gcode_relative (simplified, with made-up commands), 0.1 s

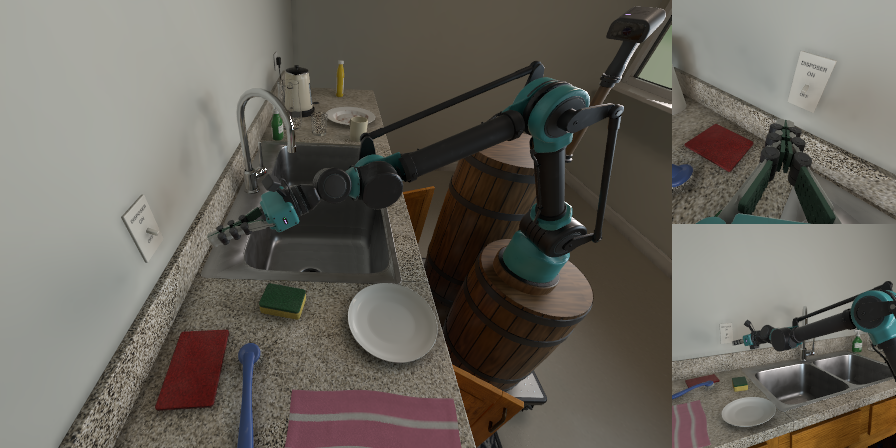R 476 -952 1103, 38 -88 -29, -92 -40 0, 0. Camera 920 -727 1519, -77 2 -64, -1 100 4

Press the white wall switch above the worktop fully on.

G91 G1 X1.7 Y-4.6 Z1.3 A-0.3 B-0.3 C0.1 S0.9
